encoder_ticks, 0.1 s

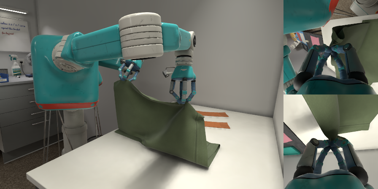R joints 71 78 -60 111 92 -103 69, 412 -387 1021, -7 -20 -98, 93 -36 1, 2, tips 0 -9 120, 6 0 118, 0 6 119, -8 0 119. L joints 79 2 -49 88 106 -88 -2, 237 -150 1070, -57 -36 -73, 3 88 -46, 5, tips 0 10 120, 5 0 117, 0 -8 118, -8 0 119. Torso joints 454. Base. Camera 105 -941 1177, 26 94 -21, 96 -26 2
2854,2940,1367,3308,3094,876,2833,2,0,-9,120,6,0,118,0,6,119,-8,0,119,2944,2075,1491,3050,3250,1042,2025,5,0,10,120,5,0,117,0,-8,118,-8,0,119,454,0,0,2048

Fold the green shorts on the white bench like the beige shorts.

2854,2943,1368,3311,3095,876,2834,0,0,10,106,-20,0,98,0,-19,98,18,0,98,2944,2073,1494,3052,3253,1043,2028,0,0,-9,106,-18,0,99,0,16,99,18,0,98,454,0,0,2048
